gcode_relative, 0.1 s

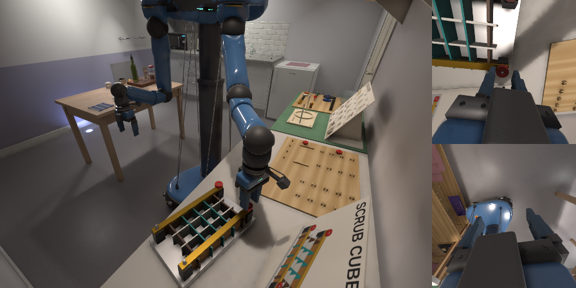R 396 -237 880, 0 0 -100, 0 -100 0, 94. L 613 517 920, 0 0 -100, -90 43 0, 37. Base. Camera 1052 610 1400, -77 -37 -53, -44 90 1

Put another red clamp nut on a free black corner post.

T2 G91 G1 X-12.3 Y6.0 Z0.9 A0.0 B0.0 C2.5 S37.4
